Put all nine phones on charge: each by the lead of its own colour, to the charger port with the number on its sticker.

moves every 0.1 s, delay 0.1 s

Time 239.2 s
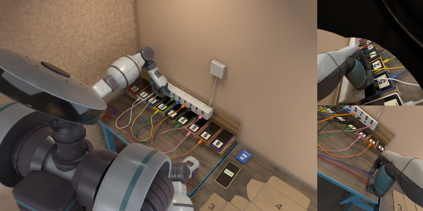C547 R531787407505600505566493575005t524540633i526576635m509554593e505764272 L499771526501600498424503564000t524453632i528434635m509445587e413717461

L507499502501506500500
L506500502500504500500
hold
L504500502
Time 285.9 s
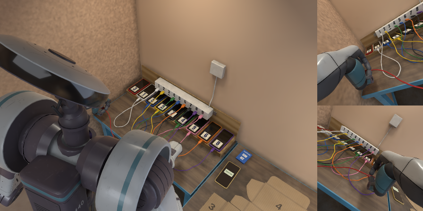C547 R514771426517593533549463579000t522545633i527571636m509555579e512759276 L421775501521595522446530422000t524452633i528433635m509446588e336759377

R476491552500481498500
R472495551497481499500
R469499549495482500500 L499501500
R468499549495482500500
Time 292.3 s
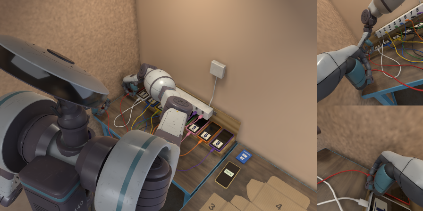C547 R454786547490599493426497567000t527546634i527571636m509555578e515706433 L421775501522595522446531422000t524452633i528433635m509446586e335759376

hold
hold
R504501502500497500500
R504500502500495500500e492494505
R503500503500494500500e491492506
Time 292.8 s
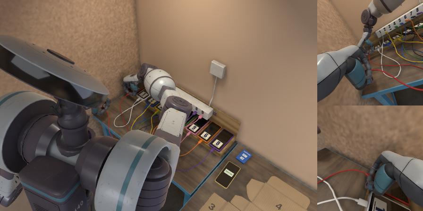C547 R454786547490599493424497565000t528546634i527571636m509555578e514706433 L421775501522595522446531422000t524452633i528433635m509446586e336759376

R503500503500495500500t501522486i505478485
R505501503500496500500
R506501503
R505501504500498500500
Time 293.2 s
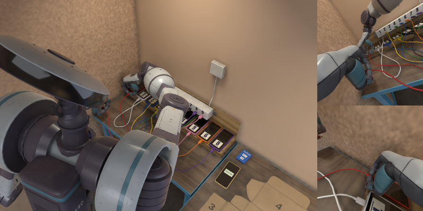C547 R454786547491599492420497560000t528546634i527570636m509555578e511704435 L421775501522595522446531422000t524452633i528433635m509446586e336759376

R504500504500498500500
R505501504500498500500
R506501504500498500500
R507501505
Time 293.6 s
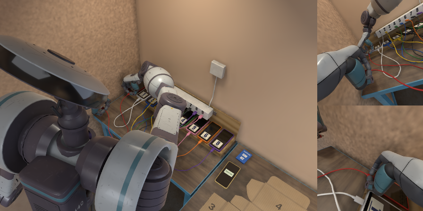C547 R455786548491599492418497558000t528545634i527570636m509555578e509703436 L421775501522595522446531422000t524452633i528433635m509446586e335759376

hold
R506501505500499500500
hold
hold
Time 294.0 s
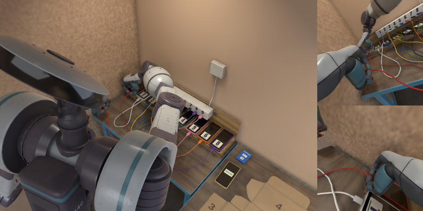C547 R455786548491599492418497557000t530545634i527570636m509555578e507703436 L421775501522595522446531422000t524452633i528433635m509446586e335759376

hold
R503501502t498512494i502489494
R500500500t500501500i500499500
R499500500t500499500i500501500
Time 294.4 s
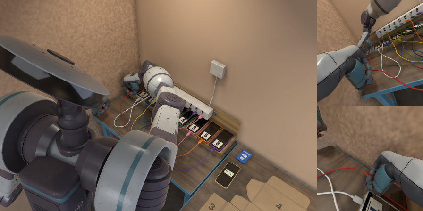C547 R455786548492599493418497557000t530545634i527570636m509555578e507703436 L421775501522595522446531422000t524452633i528433635m509446586e336759376

R499498499
R499487497500499500500t500498500i500502500e513494500
R498476494501500500500
R500474489506501499500t499495500i499505500m500500502
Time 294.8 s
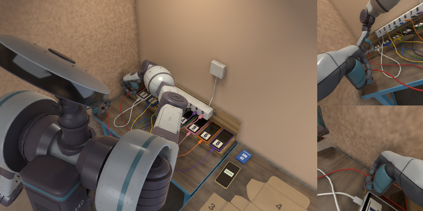C547 R454782548492599493417498556000t530544634i527572636m509555578e510702436 L421776501522595522446531422000t524452633i528433635m509446586e336759376

R502483481509501499500t496496499m500499507
R504486477511502499500t495498499m500500507
R505483473514502498500m500500507
R504484469517503498500t497500500m499500507
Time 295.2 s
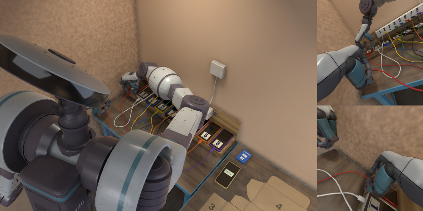C547 R455775540495600507419492558005t526540633i526576636m509555585e532701430 L421775501522595522446531422000t524452633i528433635m509446586e335759376

R504485467517503498500m499499506e552488475
R504487467516502498500m500500504e542493476
R505488467515503499500m500500502e534516466
R508490465515504499500e528539455 L500500500500500501500
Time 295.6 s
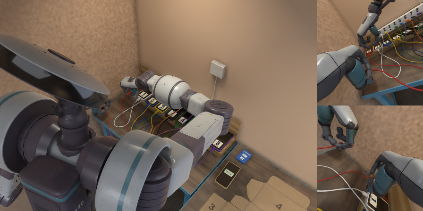C547 R457768527499595532420480557005t524540633i526576636m509554592e554697419 L421775501522595522446531422000t524452633i528433635m509446586e335759376

R513490462515506499500e525548447
R520490457514508500500e523549439
R525495453510510502500 L507499498501500502500
R529499453506511504500 L520497494501499506500
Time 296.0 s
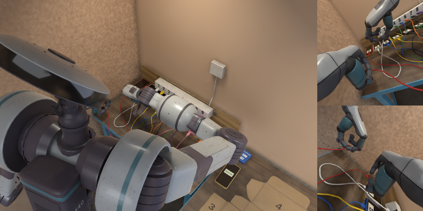C547 R462763510502586550425468558005t524540634i526576636m508554592e565715397 L421775501521595522446530422000t524452633i528433635m509446586e335759376

R532503454503511506500 L534494490502498511500
R534505455501511506500 L546491487503497515500e550521510
R533506455500512506500 L553490485503497516500
R532506455500512506500 L555489485503497517500m500500501
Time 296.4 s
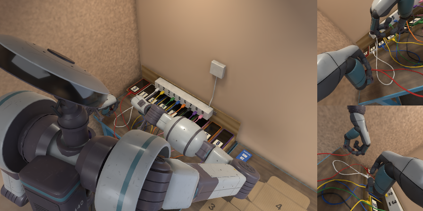C547 R474763491502584554438459567005t524540634i526576636m508554592e573729370 L436773496505597526443524421000t524452633i528433635m509446586e348765379

R532507454500512506500e509512436 L553489487502501516500
R532505455500512506500 L549490492502507514500
R532505455500511506500 L542493497501512511500m500500501
R531506455500511506500 L534495501500516507500
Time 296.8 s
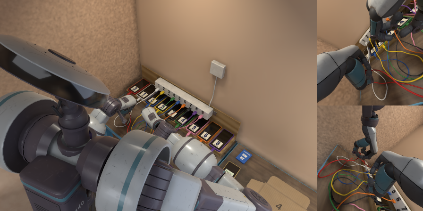C547 R487764471502584554455453576005t524540634i526576636m508554592e577734342 L457768492486594530435514425000t524452633i528433635m509446586e369770389

R531506454500512506500 L527495504498518504500m500500501
R531506454500512506500e502492436 L521496506498519503500
R531505454500512506500 L518497507498519502500
R532506454500511506500 L516498508497519501500
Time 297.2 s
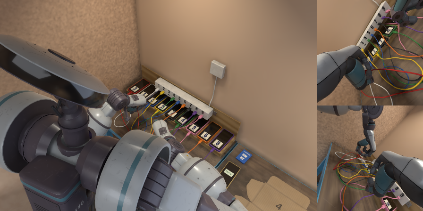C547 R500766451502584554472449581005t524540634i526576636m508554592e579733315 L468767494487594533417508444000t524452633i528433635m509446587e371768403

R531506455499513506500 L515497509497518500500
R530506458499515506500 L513498509497518500500
R526505463498517505500e490488455 L513499508497519500500
R521504470497518504500e487495468 L512498509497519500500
